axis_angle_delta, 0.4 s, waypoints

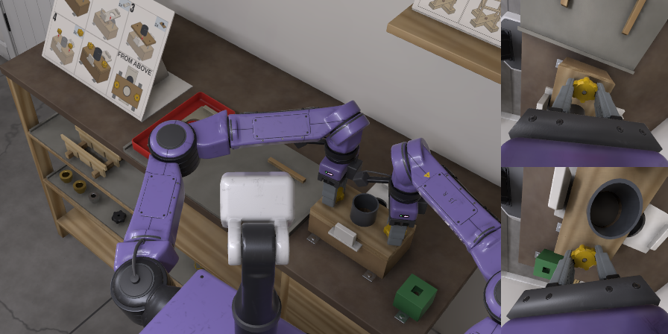R 533 -15 97, 0 0 -100, 88 47 0, 40. L 547 140 97, -1 0 -100, 100 8 0, 40. Base. Camera -339 -262 1199, 56 39 -73, 58 -81 1

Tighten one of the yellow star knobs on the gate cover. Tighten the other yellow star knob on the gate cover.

right position: -0.1 0.0 0.0; rotation: 0.00 0.00 -1.00 54.2; gripper: 3.0
left position: 0.0 0.0 0.0; rotation: 0.00 0.00 -1.00 54.1; gripper: 3.0
base: 0.0 0.0 0.0
